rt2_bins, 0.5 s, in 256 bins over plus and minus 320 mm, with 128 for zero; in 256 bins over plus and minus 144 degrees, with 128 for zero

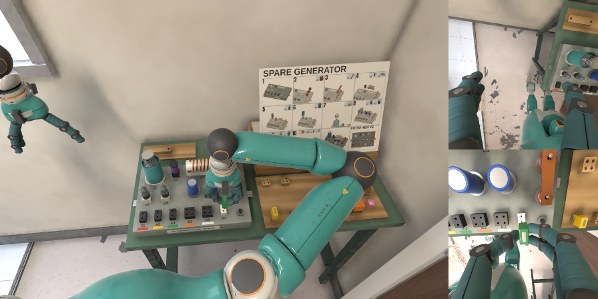R 357 -221 944, 0 -1 -100, -7 -100 1, 9, tips 0 -13 144, 12 14 146, -12 14 146. L 507 215 1110, 0 0 -100, 0 -100 0, 126, tips 0 75 145, 12 -74 147, -12 -74 147. Base. Camera -43 -159 1621, 65 -10 -75, -17 -99 -1

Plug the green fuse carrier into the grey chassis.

0 134 174 128 128 128 128 255 128 128 128 128 128 128 128 128 128 128 128 128 128 128 128 0 128 128 128 128 128 128 128 128 128 128 128 128
